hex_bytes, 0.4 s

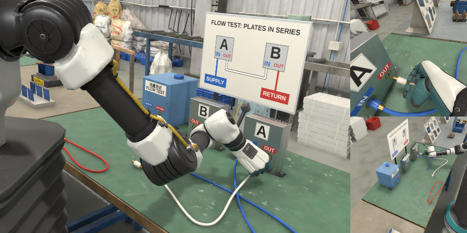R 298 492 968, 28 78 57, 77 17 -62, 0, tips 17 34 107, 19 54 108, 7 45 63, -10 43 56, -22 42 51. Base. Camera 1347, 2 33 94, 100 -7 0

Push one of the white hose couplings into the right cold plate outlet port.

88983B894800800800FFF800800800800800800800800800800800800800800800800800800
